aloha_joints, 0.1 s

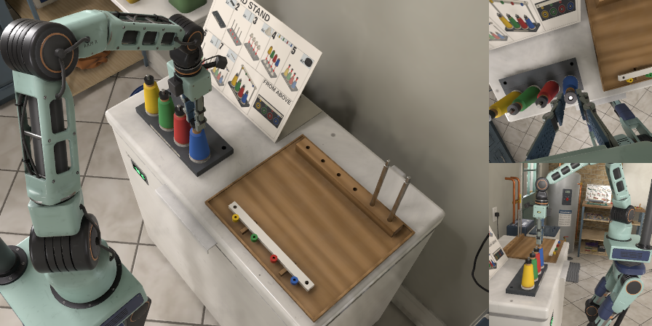R joints -50 27 -38 104 19 55 9, 474 159 180, 1 -1 -100, -9 -100 0, 27. Torso joints 399. Base. Camera -35 -553 1209, 40 42 -82, 72 -70 -1
[-0.866, 0.471, -0.656, 1.821, 0.336, 0.961, 0.155, 0.19, 0.399, 0.000, 0.000, 0.000]

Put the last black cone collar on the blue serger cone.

[-0.856, 0.486, -0.644, 1.833, 0.349, 0.934, 0.146, 0.12, 0.399, 0.000, 0.000, 0.000]
